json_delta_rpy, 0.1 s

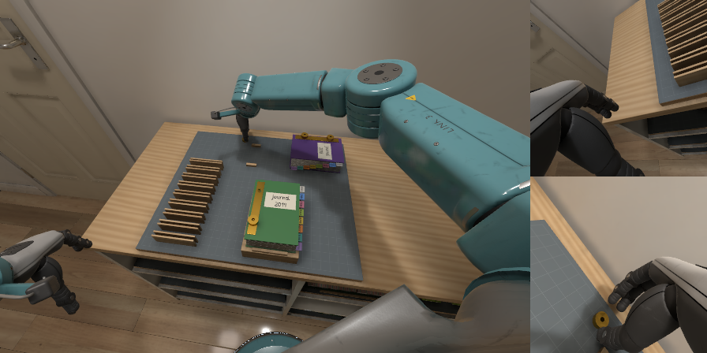R 722 -192 53, 0 0 -100, 96 -27 0, 32, tips 15 23 125, 24 70 126, 7 70 126. L 411 237 102, -8 0 -100, -100 0 8, 96, tips 15 12 123, 21 -106 124, 4 -106 125. Base. Head -23 50. Camera 176 -30 508, 59 -25 -77, -39 -92 0

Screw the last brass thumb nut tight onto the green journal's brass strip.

{"right": {"position": {"x": 0.1, "y": -0.2, "z": -6.0}}}
